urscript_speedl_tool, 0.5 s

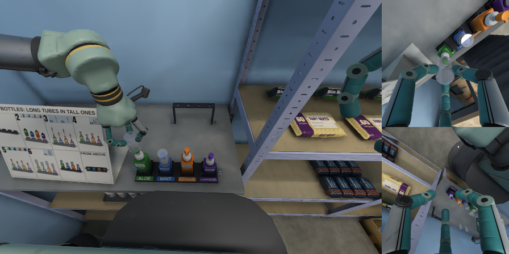R 227 132 118, 0 100 0, -100 0 -5, 45, tips 0 -31 147, 26 15 146, -26 15 146. L -183 366 273, 0 100 0, 98 0 -20, 32, tips 0 23 145, 21 -12 145, -21 -12 145. Base. Camera 1446, 0 76 65, 100 0 0

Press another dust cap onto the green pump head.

speedl(in_tool([0.000, 0.000, 0.000, 0.00, 0.00, 0.00]), a=5) # right
rq_move(174) # right
set_thumb([0.000, 0.000, 0.000]) # right
set_index([0.000, 0.000, 0.000]) # right
set_middle([0.000, 0.000, 0.000]) # right
speedl(in_tool([0.000, 0.000, 0.094, 0.00, 0.00, 0.00]), a=5) # left
rq_move(224) # left
set_thumb([0.000, -0.003, -0.002]) # left
set_index([0.000, 0.000, 0.000]) # left
set_middle([0.000, 0.000, 0.000]) # left
set_base([0.000, 0.000, 0.000])
